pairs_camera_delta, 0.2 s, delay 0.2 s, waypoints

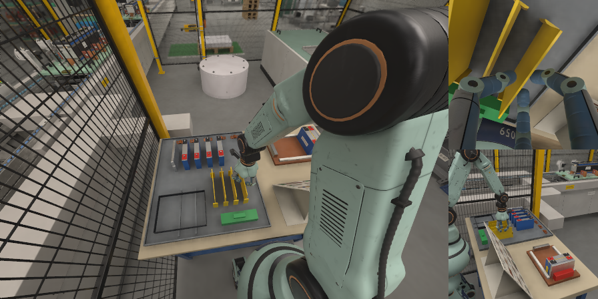R 90 137 681, 1 64 77, 99 -11 8, 21, tips 0 -19 147, 16 9 146, -16 9 147. Base. Camera 705, 0 -64 -77

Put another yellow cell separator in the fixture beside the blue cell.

position x=-1 y=+0 z=+0 rotation rx=+0.1 ry=-0.1 rz=+0.0 grip=-9 thumb thumb_x=+0 thumb_y=+5 thumb_z=+0 index index_x=-4 index_y=-2 index_z=+0 middle middle_x=+4 middle_y=-3 middle_z=+0 | base forward=-1 left=+0 turn_left=+0.0
